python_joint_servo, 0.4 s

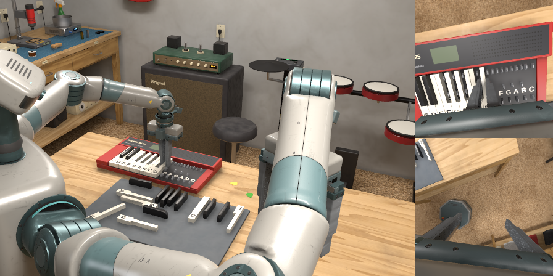R joints 165 72 -128 109 -58 115 -142, 388 -479 1272, 0 0 -100, 0 -100 0, 128. L joints 96 44 -112 70 -80 74 50, 717 411 899, 0 0 -100, 44 -90 0, 11. Torso joints 707. Base. Camera -162 -900 1776, 57 69 -44, 78 -63 2
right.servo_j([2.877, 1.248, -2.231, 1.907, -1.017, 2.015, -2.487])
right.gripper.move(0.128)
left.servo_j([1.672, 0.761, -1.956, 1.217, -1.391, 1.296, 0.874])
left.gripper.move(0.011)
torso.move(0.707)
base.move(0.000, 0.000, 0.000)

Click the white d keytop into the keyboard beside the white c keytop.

right.servo_j([2.880, 1.253, -2.230, 1.911, -1.017, 2.017, -2.485])
left.servo_j([1.677, 0.761, -1.955, 1.218, -1.390, 1.302, 0.875])
left.gripper.move(0.021)
